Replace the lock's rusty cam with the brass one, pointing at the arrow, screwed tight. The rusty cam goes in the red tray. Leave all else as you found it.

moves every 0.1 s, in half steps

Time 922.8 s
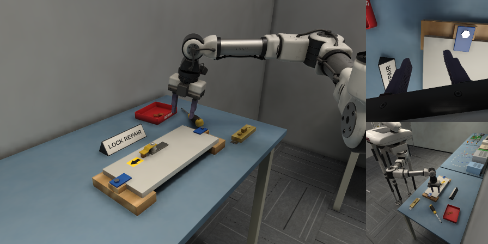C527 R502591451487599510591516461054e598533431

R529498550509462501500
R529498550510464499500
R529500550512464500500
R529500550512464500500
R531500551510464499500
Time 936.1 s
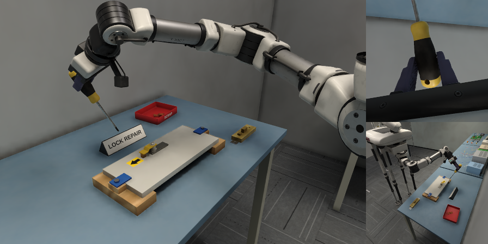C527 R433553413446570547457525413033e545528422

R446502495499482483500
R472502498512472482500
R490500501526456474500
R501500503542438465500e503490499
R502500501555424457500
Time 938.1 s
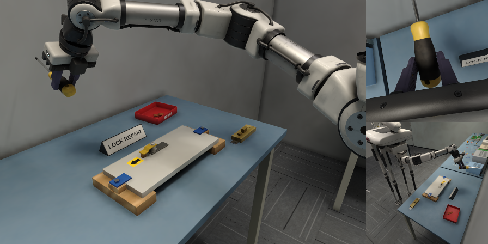C527 R422554412453582532564508576033e537516414

R473530494489470481500
R473544494489468481500
R473560494488468482500
R473576494489468483500
R473588494488468485500
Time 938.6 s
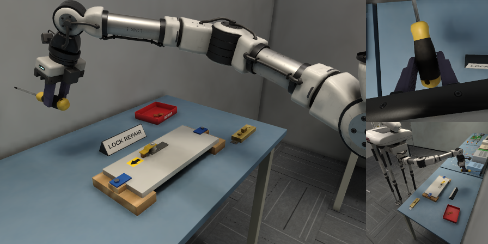C527 R415568410462592509541508591033e527527410

R476598493487470487500
R479606496488474490500
R482610498490478493500
R487608498493484496500
R491602499497490498500
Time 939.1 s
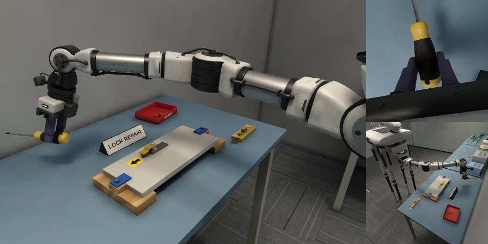C527 R410596409471595492521515597033e517543403

R494594498498494499500
R497574501
R499552502
R499530502
R500518500
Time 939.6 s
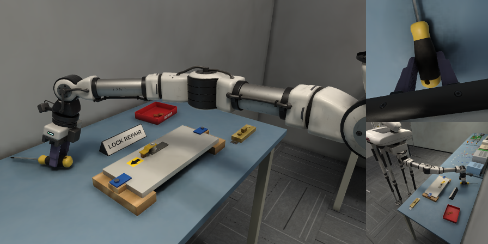C527 R410613409472595491519515597033e516552401

hold
R500502500
hold
hold
R500502500498498499513
hold
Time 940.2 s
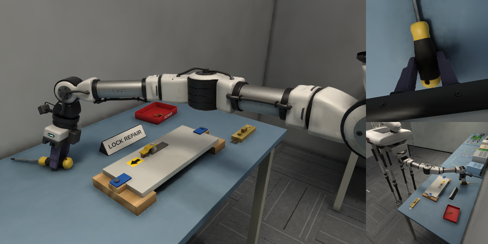C527 R410614409472595490519516597033e515552401

R500502500500500500500
hold
R500502500
hold
R500494500
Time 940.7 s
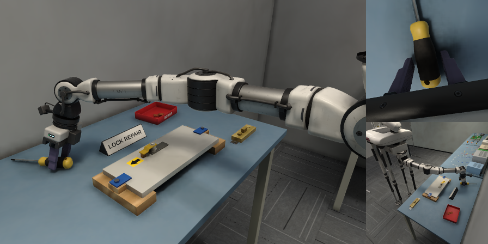C527 R410614409472595490519516597046e515552401

R504486501
R511468502
R517446507
R521428509
R523422508
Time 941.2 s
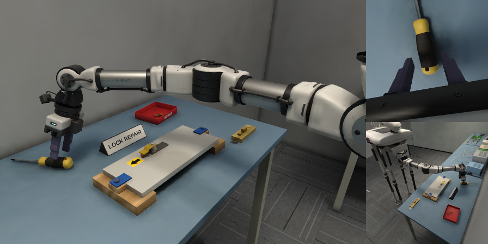C527 R413604410471595490519516597046e519547406

R524422507501500498524
R524426507
R518438505
R513458506
R506478502
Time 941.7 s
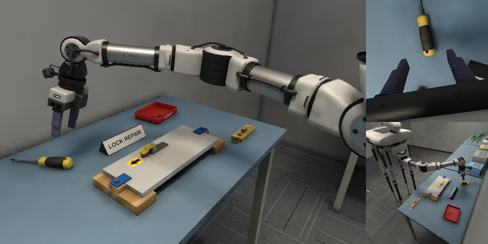C527 R418587412472595491519515597070e524539410

hold
R500498500
hold
hold
hold
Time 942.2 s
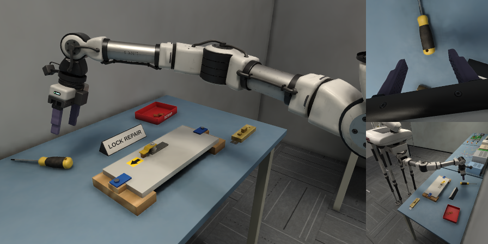C527 R418586412472595490519515597070e524538410

hold
hold
hold
hold
hold
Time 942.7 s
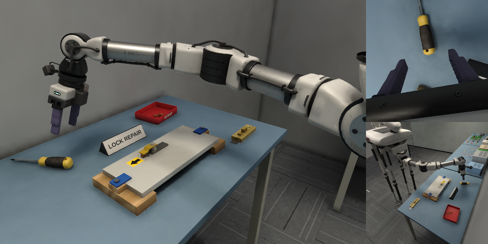C527 R418586412472595490519515597070e524538410

done
